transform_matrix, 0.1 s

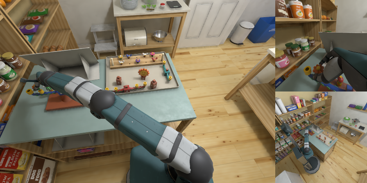R 475 767 179, -19 67 -71, 96 28 0, 22, tips 16 21 125, 15 71 125, 7 45 64. Base. Head 0 54. Camera 13 173 768, 58 0 -81, 0 -100 0
matrix: -0.203 0.960 -0.194 0.475 0.683 0.281 0.674 0.767 0.702 0.004 -0.713 0.179; gripper: 0.022; thumb: 0.016 0.021 0.125; index: 0.015 0.071 0.125; middle: 0.007 0.045 0.064
base: 0.000 0.000 0.000
head: -0.002 0.951

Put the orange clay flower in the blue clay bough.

matrix: -0.203 0.960 -0.191 0.475 0.683 0.279 0.675 0.767 0.702 0.006 -0.712 0.176; gripper: 0.007; thumb: 0.016 0.028 0.124; index: 0.016 0.064 0.124; middle: 0.007 0.045 0.063
